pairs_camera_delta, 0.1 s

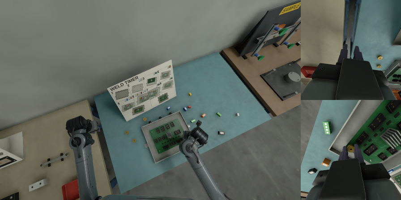R 235 251 782, 0 36 93, -95 -30 12, 22. L -344 192 760, 0 36 93, 94 -32 12, 22. Base. Camera 1714, 0 -36 -93

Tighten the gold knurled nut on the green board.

R: position x=+0 y=+0 z=+0 rotation rx=+0.0 ry=+0.2 rz=+0.5 grip=+15 | L: position x=+0 y=+0 z=+0 | base forward=+0 left=+0 turn_left=+0.0
